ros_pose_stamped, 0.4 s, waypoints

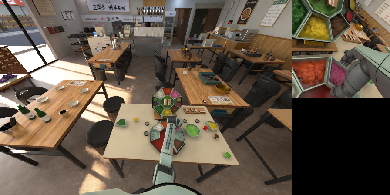R 694 169 856, 0 -1 -100, 99 -16 0, 76, tips 20 8 149, 31 104 150, 9 103 150, -13 52 67. Base. Head 38 40. Camera 98 52 1684, 60 47 -64, 61 -79 0
pose: {position: {x: 0.6942, y: 0.1687, z: 0.8556}, orientation: {x: 0.762, y: 0.647, z: -0.002, w: 0.003}}
gripper: {position: 0.0761}
thumb: {thumb_x: 0.0198, thumb_y: 0.0083, thumb_z: 0.1487}
index: {index_x: 0.0306, index_y: 0.1036, index_z: 0.1500}
middle: {middle_x: 0.0087, middle_y: 0.1033, middle_z: 0.1496}
ring: {ring_x: -0.0133, ring_y: 0.0522, ring_z: 0.0673}
base: {forward: 0.0000, left: 0.0000, turn_left: 0.000}
head: {pan: 0.662, tilt: 0.698}

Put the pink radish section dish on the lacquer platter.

pose: {position: {x: 0.6942, y: 0.1688, z: 0.8497}, orientation: {x: 0.762, y: 0.647, z: -0.001, w: 0.003}}
gripper: {position: 0.0792}
thumb: {thumb_x: 0.0195, thumb_y: 0.0062, thumb_z: 0.1486}
index: {index_x: 0.0309, index_y: 0.1054, index_z: 0.1500}
middle: {middle_x: 0.0088, middle_y: 0.1052, middle_z: 0.1499}
base: {forward: -0.0001, left: 0.0000, turn_left: 0.000}
